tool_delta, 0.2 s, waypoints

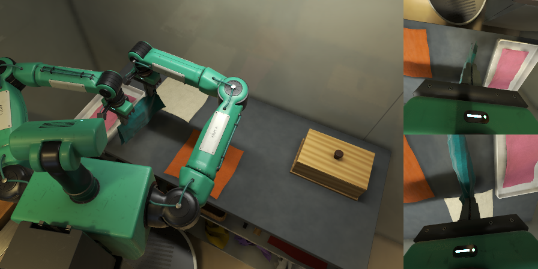R -226 949 831, 0 100 0, -87 0 50, 2. L -313 950 684, 1 100 -1, -86 1 50, 2. Base. Camera 1132, -1 84 55, 100 1 0

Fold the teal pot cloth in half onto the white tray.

R500510500498499500501 L500509500498500499501 B500500500
